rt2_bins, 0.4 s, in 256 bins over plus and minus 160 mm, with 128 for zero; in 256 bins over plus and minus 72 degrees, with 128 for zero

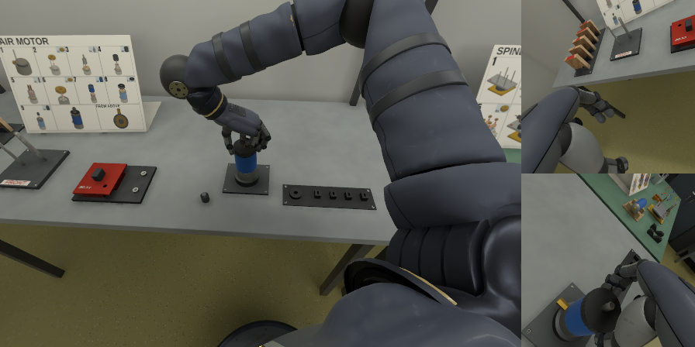R 496 -225 135, 0 0 -100, -37 -93 0, 51, tips 7 13 124, 25 80 125, 6 79 125, -10 43 56, -22 42 51. L 435 432 222, 0 -1 -100, -100 0 0, 56, tips 15 -11 124, 24 -82 126, 7 -82 125, -10 -41 66, -21 -39 59. Base. Head -31 50. Camera 116 -39 529, 55 -33 -76, -52 -86 0

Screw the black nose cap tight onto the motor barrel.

0 129 128 128 128 128 114 162 132 128 127 128 127 127 127 128 128 128 128 128 128 128 128 128 128 128 128 128 128 107 128 128 128 128 128 128 128 128 128 128 128 128 128 128 128 128 128 128 128 128
